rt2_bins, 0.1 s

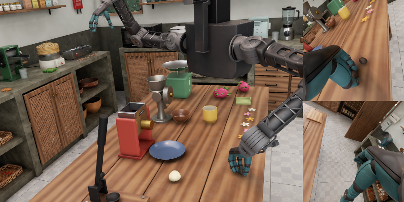R 355 -521 1381, 0 0 -100, 100 0 0, 96, tips 15 -12 123, 21 106 124, 4 106 125, -13 107 122. L 342 405 855, 0 1 -100, 42 91 0, 19, tips 15 -28 124, 21 -63 125, 4 -62 125, -12 -58 121. Base. Camera 1183 969 1548, -56 -75 -35, -77 63 -9

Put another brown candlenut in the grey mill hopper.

0 128 128 128 128 128 128 0 128 128 128 128 128 128 128 128 128 128 128 128 129 128 132 128 128 128 244 128 127 128 128 128 128 128 129 128 128 129 128 128 128 128
